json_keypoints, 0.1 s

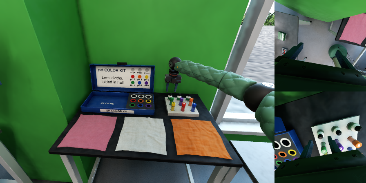R 1025 -184 914, 0 0 -100, 0 -100 0, 50. L 581 679 1160, 0 0 -100, 0 -100 0, 110. Base. Camera 153 12 1393, 86 6 -50, 8 -100 0
{"right": {"points": [1024.8, -183.8, 1034.3, 1024.9, -149.0, 914.3, 1025.0, -218.7, 914.3]}, "left": {"points": [581.0, 679.2, 1279.5, 580.9, 614.1, 1159.6, 580.8, 744.1, 1159.5]}, "base": [0.0, 0.0, 0.000]}

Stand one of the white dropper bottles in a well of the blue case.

{"right": {"points": [1025.3, -184.2, 1012.7, 1025.4, -149.3, 892.7, 1025.5, -219.1, 892.7]}, "left": {"points": [581.2, 679.2, 1279.5, 581.0, 614.1, 1159.5, 580.9, 744.1, 1159.4]}}
